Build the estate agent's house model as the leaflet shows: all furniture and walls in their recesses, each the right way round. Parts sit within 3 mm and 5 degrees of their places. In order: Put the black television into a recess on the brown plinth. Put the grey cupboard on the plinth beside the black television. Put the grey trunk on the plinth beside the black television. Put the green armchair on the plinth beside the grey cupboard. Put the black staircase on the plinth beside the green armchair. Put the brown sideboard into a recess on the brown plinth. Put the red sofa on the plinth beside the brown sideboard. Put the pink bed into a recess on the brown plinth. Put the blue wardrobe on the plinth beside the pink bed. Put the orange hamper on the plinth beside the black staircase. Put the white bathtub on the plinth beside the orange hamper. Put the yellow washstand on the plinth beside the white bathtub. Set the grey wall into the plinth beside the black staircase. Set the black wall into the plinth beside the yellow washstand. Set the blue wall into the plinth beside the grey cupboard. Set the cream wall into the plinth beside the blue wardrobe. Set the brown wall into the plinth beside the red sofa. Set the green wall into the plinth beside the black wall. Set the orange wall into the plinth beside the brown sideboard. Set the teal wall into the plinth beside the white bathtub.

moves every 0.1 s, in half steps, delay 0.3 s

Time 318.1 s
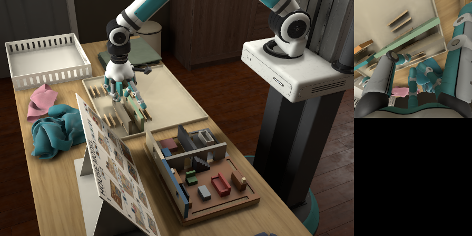C537 R456684533498600506412501453024t500480647i612464630m512516647r488516646l388464630e537559544

hold
R501498502500500500500
hold
hold
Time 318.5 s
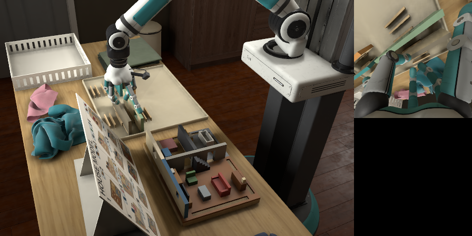C537 R455686534497600506410500457024t500480647i612464630m512516647r488516646l388464630e536560545

R503502500
R503508500
R504520502
R502528503
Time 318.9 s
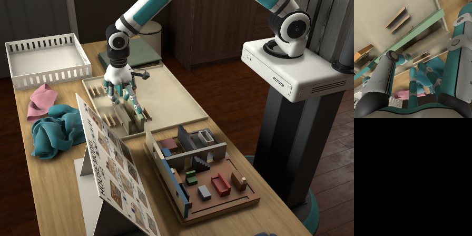C537 R455686534497600506410500457024t500480647i612464630m512516647r488516646l388464630e536560545

R501534502
R501532502
R503522500
R503512500
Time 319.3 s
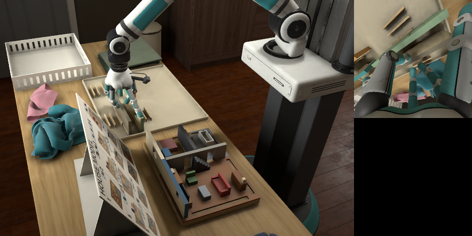C537 R456692534497600506410500457024t500480647i612464630m512516647r488516646l388464630e534563544

R501504502
hold
hold
hold
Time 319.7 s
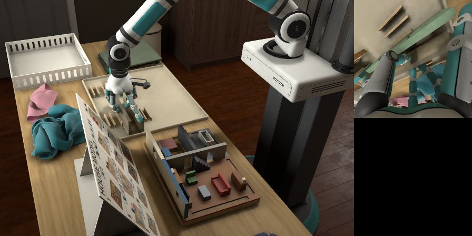C537 R456696534497600506410500457024t500480647i612464630m512516647r488516646l388464630e533565544

Rt500504500i501500499m498497500r501498500
Rt500505500m497496500r502497500
Rt500505500m497496500
Rt500505500i502499498m496496500r503497501
Rt500505500m496496500r503497501
Rm499499500r503496500
